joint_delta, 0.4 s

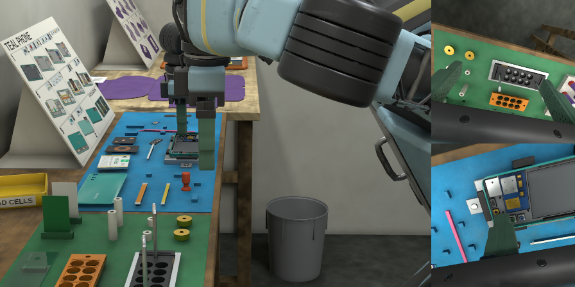R joints 126 66 -104 106 -89 82 -141, 486 -371 33, -1 0 -100, -1 100 0, 0. L joints 148 57 -100 126 110 -92 71, 396 238 181, 1 -1 -100, -4 100 -1, 110. Torso joints 366. Base. Camera 346 1180 477, 4 -95 -29, -100 -4 0

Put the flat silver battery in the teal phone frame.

R517502516501516529498524 L500500500499500500500500 B500500500
